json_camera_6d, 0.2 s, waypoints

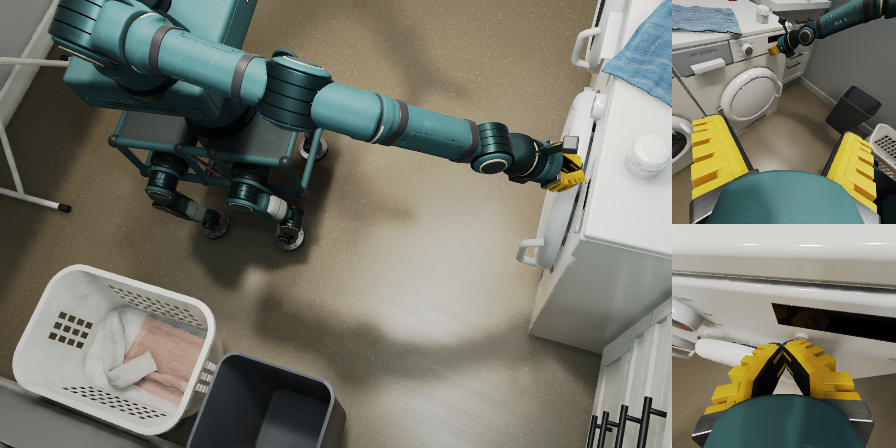R 425 -94 1067, 88 16 45, 3 92 -38, 0. L 117 -563 1120, 43 90 5, -90 43 -2, 87. Camera 1703, -17 -37 -91
{"right": {"position": [0.425, -0.094, 1.067], "rotation": [0.472, -0.347, -0.810, 0.026, 0.924, -0.380], "gripper": 0.000}, "left": {"position": [0.117, -0.563, 1.120], "rotation": [0.037, 0.035, -0.999, -0.901, 0.433, -0.018], "gripper": 0.087}}

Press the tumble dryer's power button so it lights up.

{"right": {"position": [0.432, -0.091, 1.064], "rotation": [0.469, -0.349, -0.811, 0.027, 0.924, -0.382], "gripper": 0.000}, "left": {"position": [0.118, -0.563, 1.121], "rotation": [0.038, 0.035, -0.999, -0.901, 0.433, -0.019], "gripper": 0.087}}
